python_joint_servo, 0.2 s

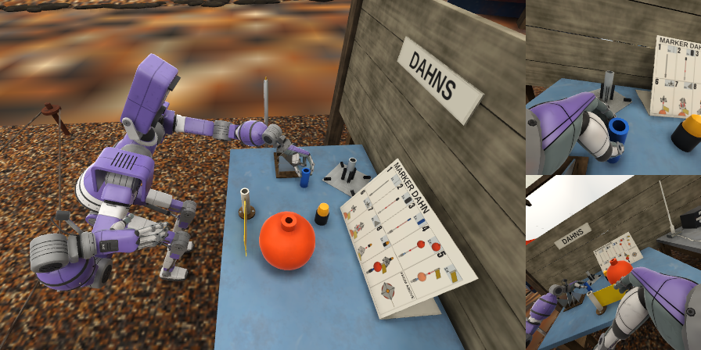R joints 16 53 97 116 122 -104 55, 262 -402 1045, 27 84 -47, 95 -31 0, 96, tips 15 -12 123, 21 106 124, 4 106 125, -13 107 122. L joints 109 8 -49 59 40 -58 70, 778 -37 867, 20 -64 -74, -96 -29 0, 27, tips 15 -26 124, 24 -68 125, 6 -67 125, -10 -43 56. Torso joints 237. Base. Camera 603 -833 1658, -1 71 -71, 100 -1 -2
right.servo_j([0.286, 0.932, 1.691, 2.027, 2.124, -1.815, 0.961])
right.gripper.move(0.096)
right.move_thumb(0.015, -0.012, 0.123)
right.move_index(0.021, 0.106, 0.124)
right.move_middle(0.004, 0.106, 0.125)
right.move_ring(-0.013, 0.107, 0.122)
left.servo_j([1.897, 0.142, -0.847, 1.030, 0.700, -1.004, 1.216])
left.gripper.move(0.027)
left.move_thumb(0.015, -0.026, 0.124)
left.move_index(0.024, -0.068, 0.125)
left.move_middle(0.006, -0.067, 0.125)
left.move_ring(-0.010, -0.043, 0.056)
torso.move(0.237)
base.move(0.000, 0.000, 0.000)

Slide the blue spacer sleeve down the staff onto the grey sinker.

right.servo_j([0.286, 0.932, 1.692, 2.027, 2.124, -1.816, 0.961])
left.servo_j([1.930, 0.135, -0.835, 1.023, 0.712, -1.034, 1.211])
left.gripper.move(0.012)
left.move_thumb(0.019, -0.063, 0.109)
left.move_index(0.021, -0.049, 0.119)
left.move_middle(0.005, -0.049, 0.117)
left.move_ring(-0.010, -0.043, 0.055)
